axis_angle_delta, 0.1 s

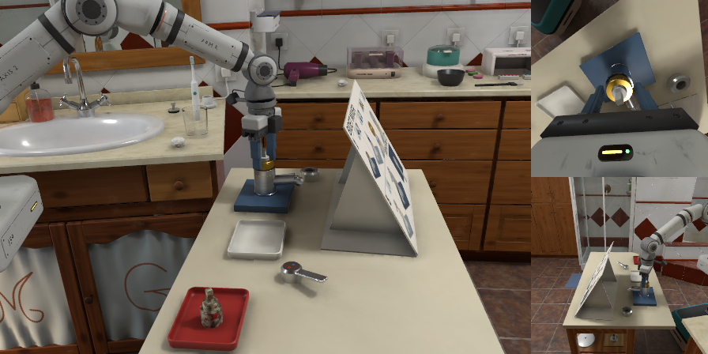R 721 136 108, 1 0 -100, 63 78 0, 57. Camera 589 -966 533, 11 91 -39, 99 -14 -4

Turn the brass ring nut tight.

position: 0.0 0.0 0.0; rotation: -0.02 0.01 1.00 29.5
